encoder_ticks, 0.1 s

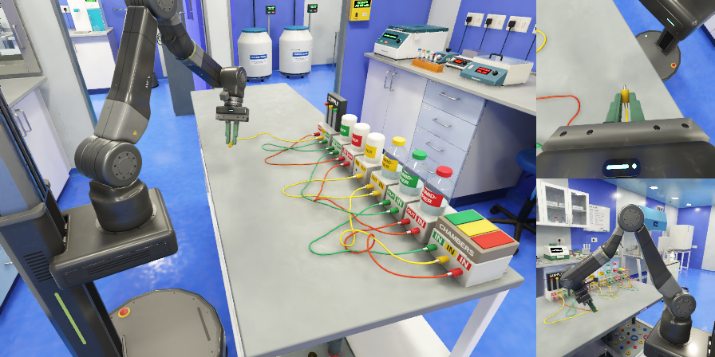R joints -36 41 87 -9 79 165, 447 162 74, -27 -38 -88, -81 58 0, 13. Torso joints 469. Base. Camera 125 -812 547, 37 77 -53, 90 -44 -2
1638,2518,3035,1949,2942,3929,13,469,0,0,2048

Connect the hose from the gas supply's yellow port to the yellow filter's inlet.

1674,2490,3045,1864,2927,3770,0,469,0,0,2048
